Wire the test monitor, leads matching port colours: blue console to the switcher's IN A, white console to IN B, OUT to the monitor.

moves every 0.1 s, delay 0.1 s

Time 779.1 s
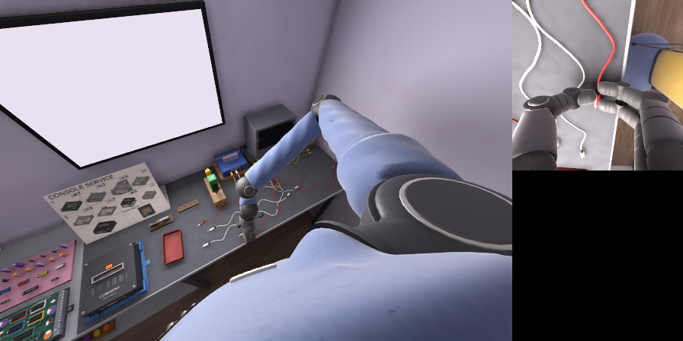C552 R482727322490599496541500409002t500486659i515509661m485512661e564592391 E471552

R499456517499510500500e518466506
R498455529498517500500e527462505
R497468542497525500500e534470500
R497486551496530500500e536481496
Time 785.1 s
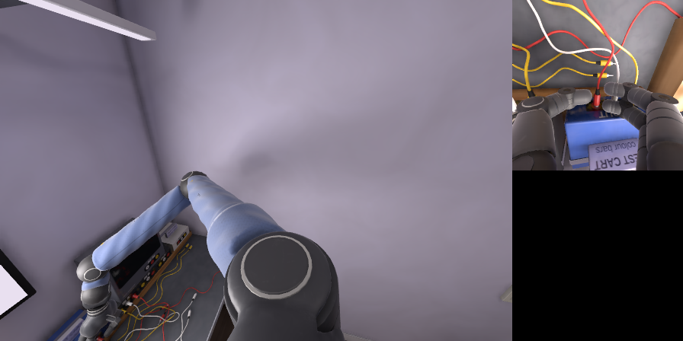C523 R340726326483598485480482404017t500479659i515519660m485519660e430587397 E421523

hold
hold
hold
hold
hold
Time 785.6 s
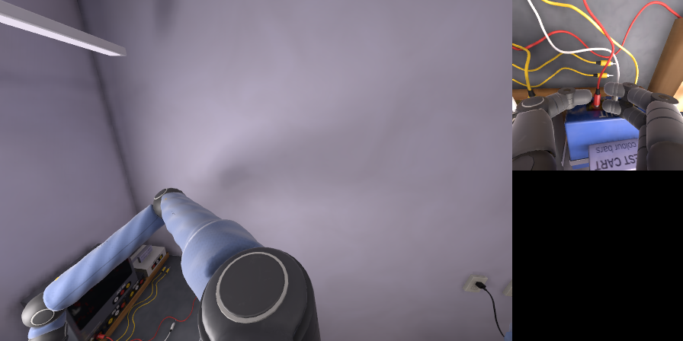C521 R332727314485598484487482402017t500479659i515519660m485519660e416588391 E417520

hold
E511506
E536521
E570540
E602559
E625573
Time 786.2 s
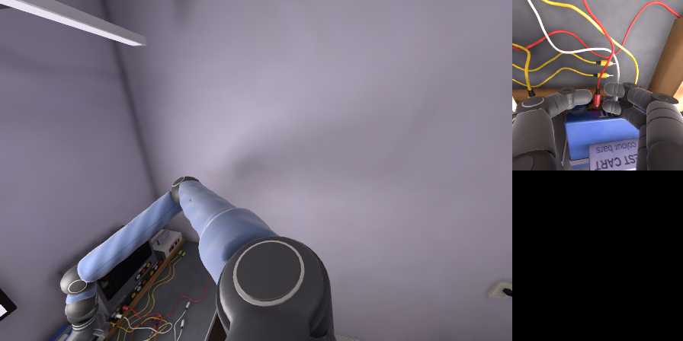C525 R345725334483598486475482405017t500479659i515519660m485519660e438586399 E424524

E635579
E631575
E610563
E578545
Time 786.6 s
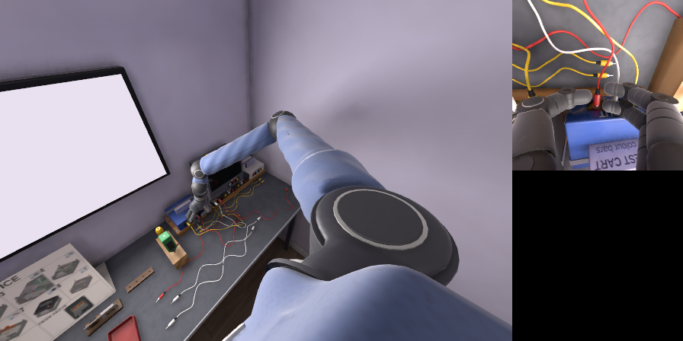C543 R425717399479598497429482432017t500479659i515519660m485519660e538578406 E456543

hold
hold
hold
hold
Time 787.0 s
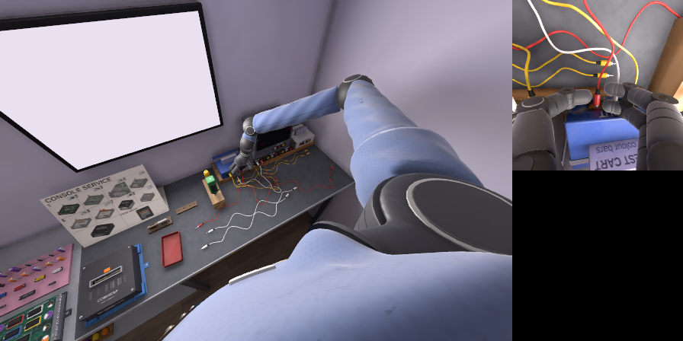C552 R473713413479598503413482453017t500479659i515519660m485519660e584575390 E471551

hold
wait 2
R502492497
R505484494
R513478488500501500500
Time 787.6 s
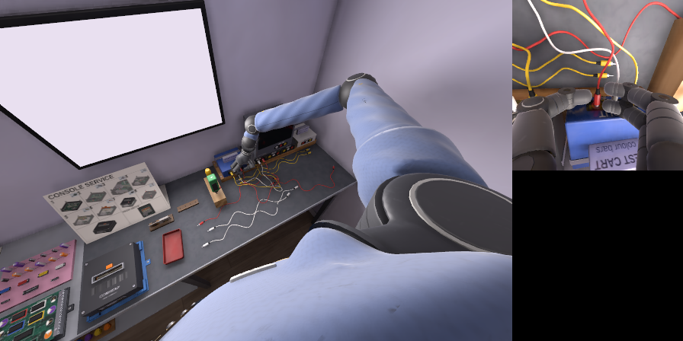C552 R474712413479598503413482454017t500479659i515519660m485519660e586574389 E471552

R522477481500502499500
R537481476501504498500e537488488
R548487477501506498500e542489484
R555492495500507498500e544491481
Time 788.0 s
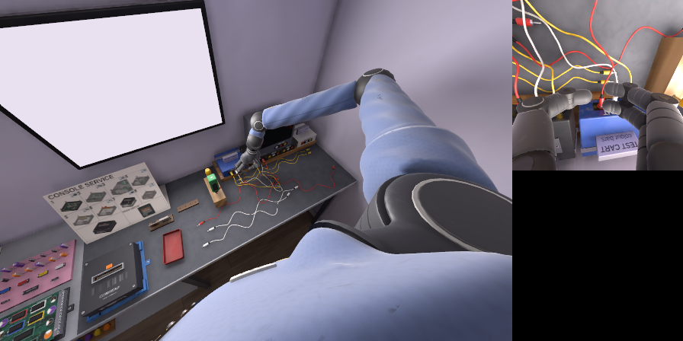C552 R485704406480598505411484457017t500479659i515519660m485519660e598569386 E471552

R560496516499507497500e542493480
R559498530499506497500e535491482
R556499534500505497500
R556499536500505497500
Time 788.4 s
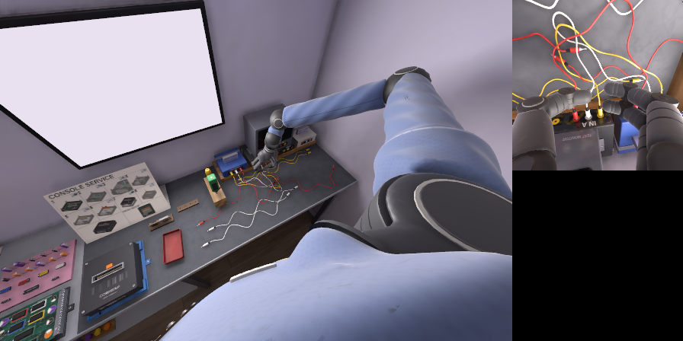C552 R509702411484598506407487466017t500479659i515519660m485519660e615565378 E471552

R556499535500506497500
R556498536501506497500e520494487
R555498535501506497500e515494490
R555498536501506498500e514497490
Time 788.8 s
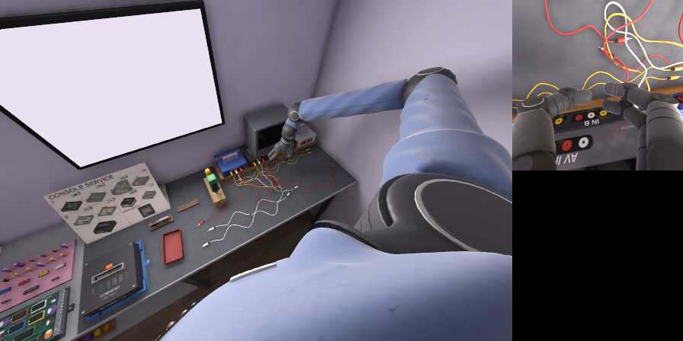C552 R534702427488599507404490474017t500479659i515519660m485519660e626563370 E471552

R556499535501506498500e511498492
R557499535501505497500
R556498535501505497500
R556498536501506497500
